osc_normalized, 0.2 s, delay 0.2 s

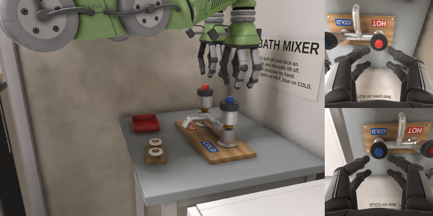R 542 -41 196, 0 0 -100, -1 100 0, 37, tips 18 -27 147, 18 26 146, -18 26 146, -18 -26 146. L 541 120 197, 0 0 -100, -1 100 0, 37, tips 18 27 147, 18 -26 146, -18 -27 146, -18 27 146. Base. Camera 178 -641 341, 24 92 -30, 97 -25 -2

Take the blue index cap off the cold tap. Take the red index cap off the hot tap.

[-0.010, -0.002, -0.033, 0.000, 0.000, 0.000, 0.40, 0.000, 0.000, 0.000, 0.000, 0.000, 0.000, 0.000, 0.000, 0.000, 0.000, 0.000, 0.000, -0.009, -0.002, -0.034, 0.000, 0.000, 0.000, 0.40, 0.000, 0.000, 0.000, 0.000, 0.000, 0.000, 0.000, 0.000, 0.000, 0.000, 0.000, 0.000, 0.000, 0.000, 0.000]
